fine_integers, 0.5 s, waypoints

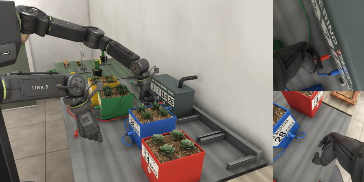R 517 50 889, -11 61 -79, 62 -58 -53, 11, tips 14 23 91, 15 56 91, 5 37 63, -8 34 55, -18 33 50. L 614 395 853, 77 -31 -57, 48 -31 82, 0, tips 13 -31 91, 16 -44 92, 6 -38 52, -8 -36 47, -19 -36 43. Base. Camera 872 -468 1300, -36 85 -38, 92 39 1
51741,5010,88884,-23326,-8557,-1525,1121,1447,2277,9052,1473,5616,9117,527,3701,6266,-795,3426,5520,-1793,3275,4966,61428,39478,85318,19452,11684,7239,0,1263,-3050,9109,1593,-4366,9219,579,-3761,5239,-827,-3648,4689,-1873,-3552,4260,0,0,0

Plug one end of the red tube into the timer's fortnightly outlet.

51788,5030,88854,-23368,-8393,-1536,1156,1470,2224,9039,1435,5708,9128,544,3700,6307,-797,3433,5469,-1778,3267,4947,61586,39728,85250,19808,10924,7667,60,1937,-5889,6787,2280,-1870,6705,578,-3766,5236,-848,-3685,4664,-1795,-3549,4221,52,28,2
